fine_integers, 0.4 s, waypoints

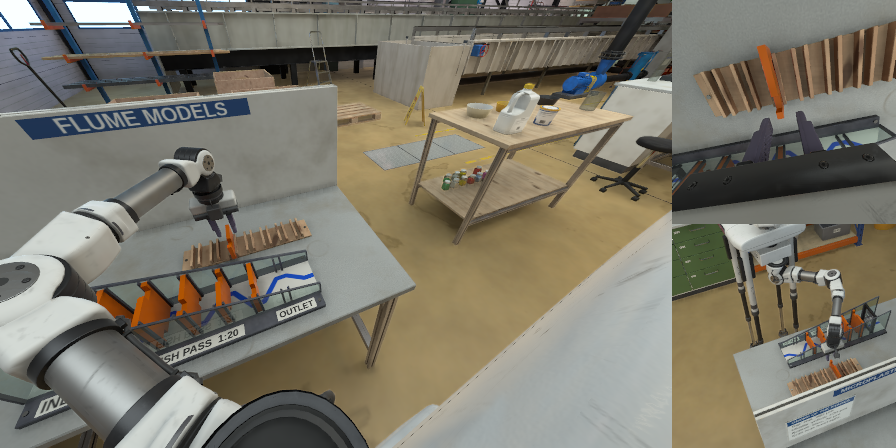R 834 9 123, 0 0 -100, -10 -99 0, 34. Base. Camera 243 -41 591, 65 -36 -67, -49 -87 0
83413,895,12255,31328,-1608,13,3385,0,0,0

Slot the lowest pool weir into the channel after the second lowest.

87477,1391,9940,31369,-1611,132,3385,0,0,0
